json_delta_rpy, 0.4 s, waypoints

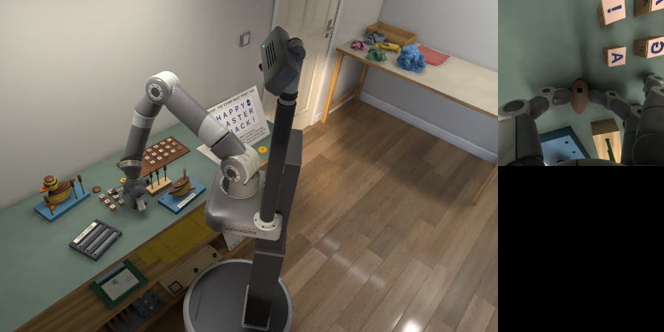R 532 -105 831, 2 -3 -100, 62 -79 3, 24, tips 0 -26 158, 30 106 171, 0 20 160, -30 105 171. Base. Camera -22 1038 2202, 4 -74 -67, -99 -12 8

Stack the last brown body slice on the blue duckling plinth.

{"arm": {"position": {"x": -1.1, "y": -1.9, "z": 42.2}, "rotation": {"roll": 0.0, "pitch": 0.0, "yaw": -1.1}, "grip": 0.06, "thumb": {"thumb_x": 0.0, "thumb_y": 9.2, "thumb_z": -3.9}, "index": {"index_x": 0.0, "index_y": -1.3, "index_z": 0.5}, "middle": {"middle_x": 0.0, "middle_y": -13.9, "middle_z": -6.9}, "ring": {"ring_x": 0.0, "ring_y": -0.2, "ring_z": -0.2}}}
